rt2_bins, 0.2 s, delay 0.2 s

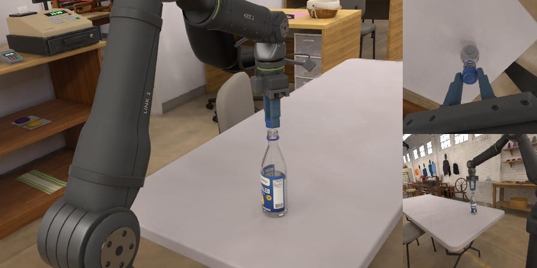R 596 29 262, 0 0 -100, -62 -78 0, 30. Camera -300 -516 672, 70 60 -38, 62 -78 -9

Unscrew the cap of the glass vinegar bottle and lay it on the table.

0 117 136 130 128 128 119 255
